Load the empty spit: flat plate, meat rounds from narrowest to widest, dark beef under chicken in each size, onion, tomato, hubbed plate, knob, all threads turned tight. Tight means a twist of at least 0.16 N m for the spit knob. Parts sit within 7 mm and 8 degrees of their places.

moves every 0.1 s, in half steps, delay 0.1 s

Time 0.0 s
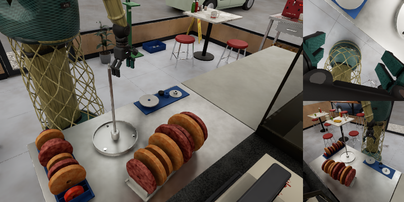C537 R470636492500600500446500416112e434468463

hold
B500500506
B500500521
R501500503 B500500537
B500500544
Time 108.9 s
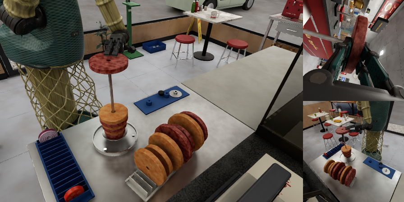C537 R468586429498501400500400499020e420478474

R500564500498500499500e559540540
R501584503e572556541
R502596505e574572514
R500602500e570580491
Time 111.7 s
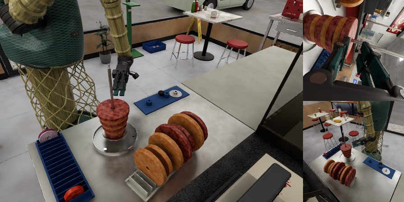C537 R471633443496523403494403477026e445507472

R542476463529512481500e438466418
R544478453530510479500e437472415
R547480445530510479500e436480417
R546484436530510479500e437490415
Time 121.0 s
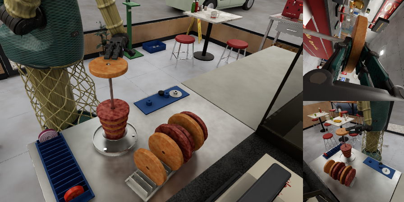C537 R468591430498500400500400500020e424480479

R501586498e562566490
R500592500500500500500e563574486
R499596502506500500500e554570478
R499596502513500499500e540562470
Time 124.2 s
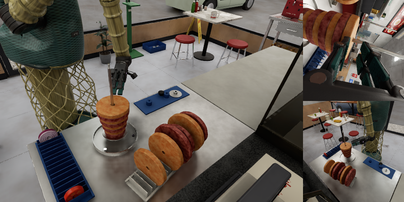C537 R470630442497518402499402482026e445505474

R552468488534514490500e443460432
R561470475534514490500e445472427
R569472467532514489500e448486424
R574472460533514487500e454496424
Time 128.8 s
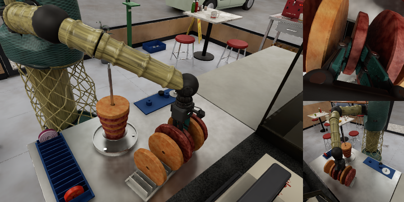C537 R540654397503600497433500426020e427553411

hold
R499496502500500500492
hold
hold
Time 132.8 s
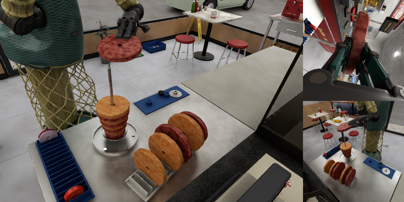C537 R478571437491517402497402483020e408471469

R459534473480492503500e535504565
R477524476487496501500
R488512487
hold
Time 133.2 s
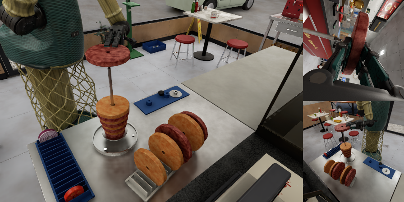C537 R468578432498502400500400498020e414472478

hold
R501498503
hold
hold
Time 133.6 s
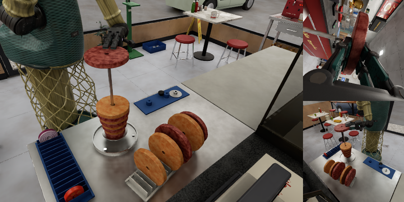C537 R467579431498501400500400499020e414472478

hold
R500502500
hold
R500500500496500500500
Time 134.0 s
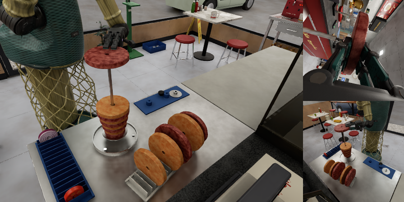C537 R468580431498501400500400499020e414473478

hold
R499498502498500499500
R501502503
R501514503
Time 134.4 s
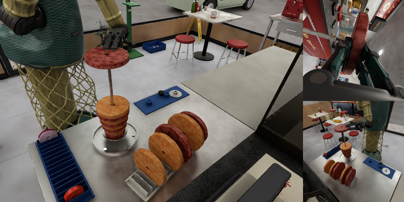C537 R468580430498500400500400500020e415473479

R500528504
R500534504
R499536502e529526492
R497542501
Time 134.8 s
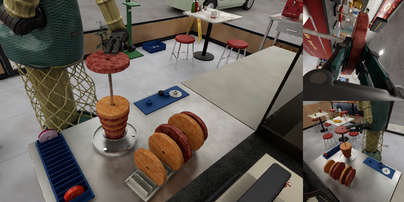C537 R468586431498500400500400500020e420476479

R498554499
R502574501e557556490
R501590503500500500500e564568480
R500602500506500500500e561572476
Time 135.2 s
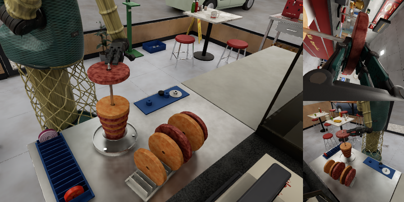C537 R468598431498500400500400500020e429486477

R498602499511500500500e551568473
R497592501515500500500e536558469
R499574502513500501500e524542471
R499552502508500501500
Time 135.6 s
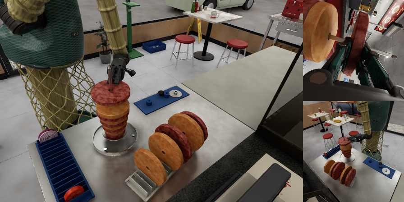C537 R468621431498508400500400492020e440501470

R498530499504500500500
hold
R499500502
hold
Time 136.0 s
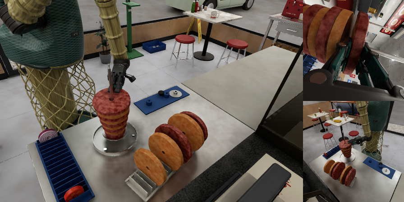C537 R468629431498513401500401487020e443506467

hold
hold
hold
R497494501
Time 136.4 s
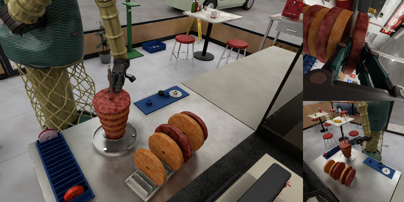C537 R468629431498513401500401487020e443506467

hold
hold
R499498502498500499510
R499498502498502499506
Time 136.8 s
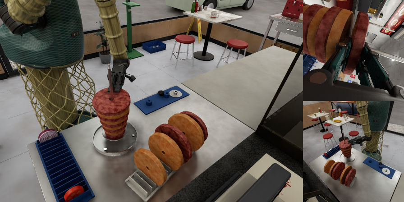C537 R468629431499514401500401486020e443505467

hold
R499500502499500502500
hold
hold
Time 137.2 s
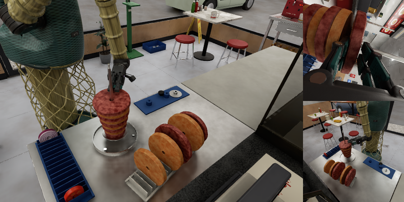C537 R468629431498513401500401487027e443505468

R499498502
R499498514
R500498532
R501498546e509502521
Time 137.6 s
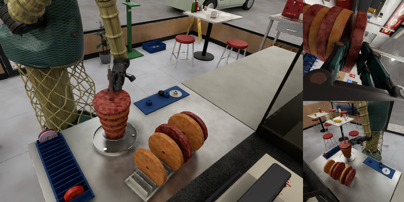C537 R468629432498513401500401487026e443506468

R503496553e509502521
R507486552505502498500e496486516
R516472547513502494503e477468504
R526468527521506491500e460458476
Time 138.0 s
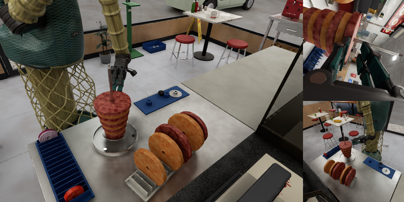C537 R469627444498516401499401484026e444505473

R536474506528508488500e451462451
R544484485532508485500e447468432
R550488472533508483500e446478423
R550490459533508483500e446488419
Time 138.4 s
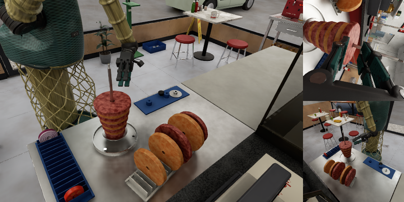C537 R476622445495534406489406467029e434497464

R553492448533508483503e445496416
R551496436531508482500e444506412
R548500426531508482500e445514410
R545504419529508481500e443520409
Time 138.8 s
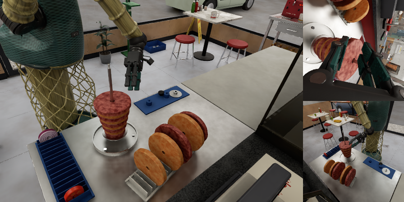C537 R488620434495556417475419447032e423496445

R541506413530510479500e441526408
R534510408530510479500e437532409
R527512403528510479500e434536412
R521516401528508477500e433542414
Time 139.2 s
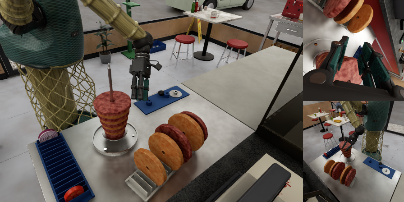C537 R497621415498574433460438433032e411501426

R517518401528508477500e430544417
R509522405527510476500e430550421
R504526407527510476500e430554427
R500528412527508476500e430556432
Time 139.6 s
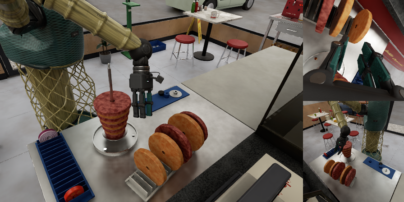C537 R501626391509587452444464425032e396511408

R497530419525508475500e430556438
R495536429525510475500e436560445
R495540440523508475500e442560451
R500540457516506481500e463552464
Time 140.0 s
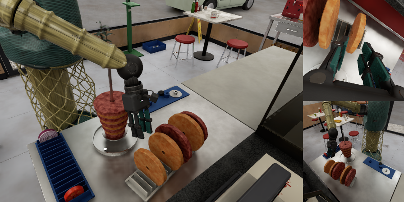C537 R500633374522592468435490425032e382524394

R502538473509502488500e485536479
R502526490504500495500
R501510498
hold
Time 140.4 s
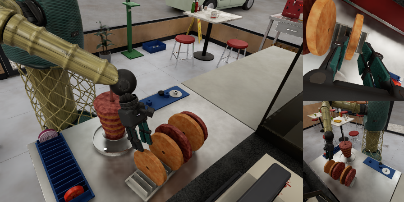C537 R501640369528592474433500426032e377532389

hold
hold
hold
hold
R501500503
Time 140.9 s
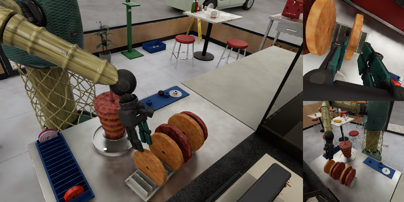C537 R500640369528592474433500426032e377532389

R501500503
hold
hold
R504514500
R510530497
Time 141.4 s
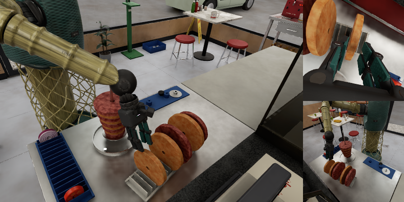C537 R501640369528592474433500426032e378532389

R514546492
R516550487e526530499
R513546488e522532498
R512534492
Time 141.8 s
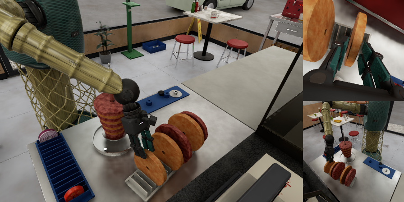C537 R503649367528592474433500426032e383536389

R506516496
R502504501
hold
hold
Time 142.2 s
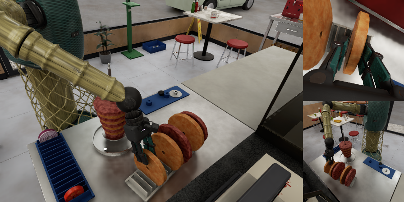C537 R505654366528592474433500426032e386540389

R499500502500500500482
hold
hold
hold
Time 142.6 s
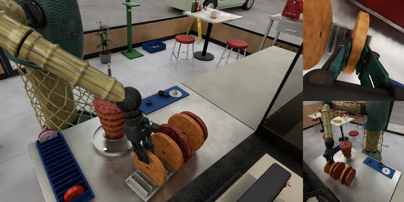C537 R505655366528592474433500426020e386540389

hold
R500498500500500500492
hold
hold
hold
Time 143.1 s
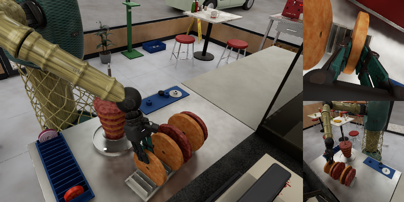C537 R505655366529592475433500426020e386540389

hold
R499496502
R500496500
hold
R499496502
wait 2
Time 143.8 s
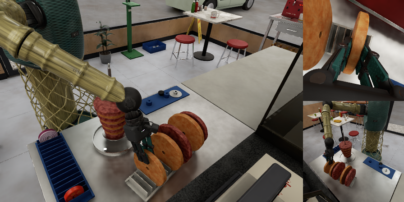C537 R505655365528592474433500426020e386540389

R499478502
R499456502498500499500
R496430505495500502500e483464506
R489410506488498508500e485452511
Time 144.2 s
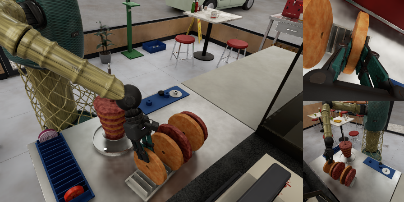C537 R505651365528592474433500426020e384537390

R484408509479494515500e498438523
R480416514473492520500e509432531
R476420517470492521500e510432536
R473420520470492521500e509432538
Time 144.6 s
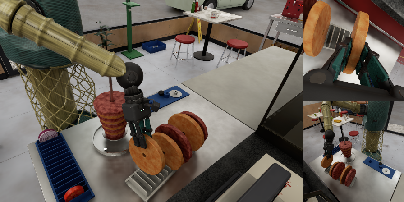C537 R501632367520590463437483424020e383525394

R468416526470492521500e507428542
R466414532470492521500e506428545
R465416540470492521500e504428549
R465416546470492521500e505428553
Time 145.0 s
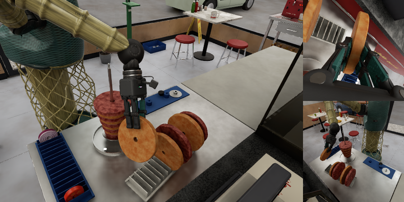C537 R494615372510583444446457428020e383510403

R463416550469494520500e505428558
R461418556469494520500e506430562
R460424564469494520500e508432568
R462428569469492520500e513434572
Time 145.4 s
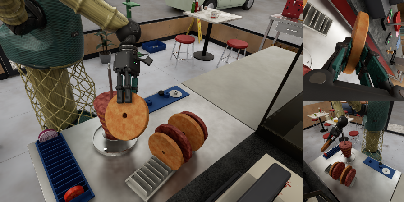C537 R486598382502569428458435437020e384494414

R465434574469492520500e518436576
R465440579469494520500e524442582
R468448582467494519500e531448585
R469454585467494519500e536454589
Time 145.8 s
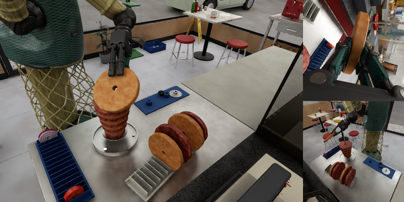C537 R478583398498551414471417452020e386480430

R473464586467494519500e543462592
R475474585467496519500e551472595
R479482582467496517500e558480593
R481490576467496517500e563490591
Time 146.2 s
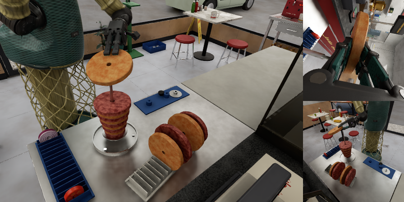C537 R472576414497531405484406470020e394472450

R485500567467496517500e569502587
R487510555469496514500e571512582
R493522529479498509500e563512574
R495528507489500506500e549510566
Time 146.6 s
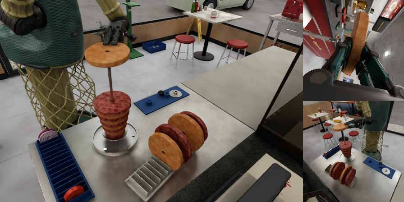C537 R468576430498505400497400495020e408472468

R496516499e527506541
hold
R497498501
hold
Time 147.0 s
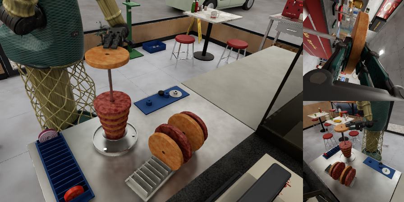C537 R468580431498501400500400499020e414473477

hold
hold
R500510500
R501524498
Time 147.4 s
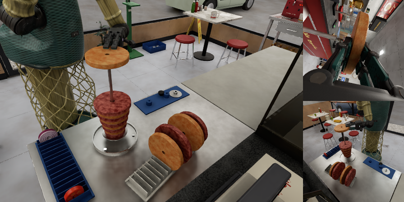C537 R468580431498501400500400499020e414473477

R501532498
R500534500e529524496
R499534502e531528493
R499540502e534530496
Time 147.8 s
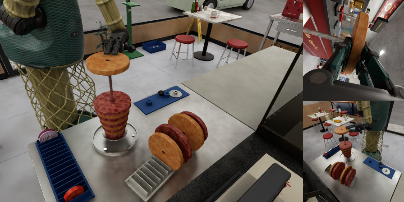C537 R468585431498501400500400499020e420477476

R499556502e545542496
R500582500e560550517
R501590496506500500500e561550530
R498592499511500500500
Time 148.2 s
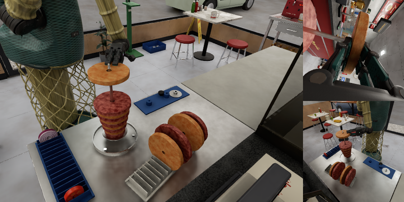C537 R468599431498501400500400499020e430486477

R498584499515500500500
R498574499515500500500e523538468
R498554499511500500500
R498532499504500500500
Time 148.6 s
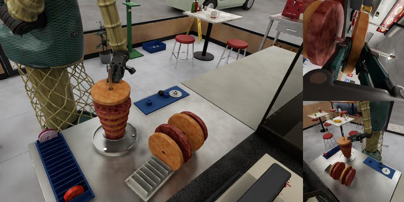C537 R468616431498510400500400490020e439496475

R498514499
hold
hold
hold
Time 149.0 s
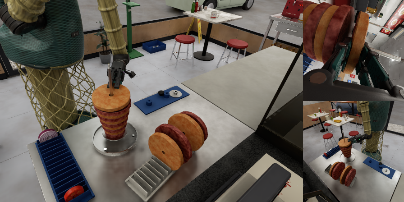C537 R468623431499514401500401486020e440499473

R499498497500502500510
R499498497500502500506
hold
hold
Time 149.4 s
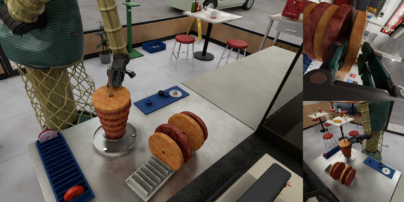C537 R468623431498514401500401486028e440499473

hold
hold
R500498511
R501498526
R501498541e508500518
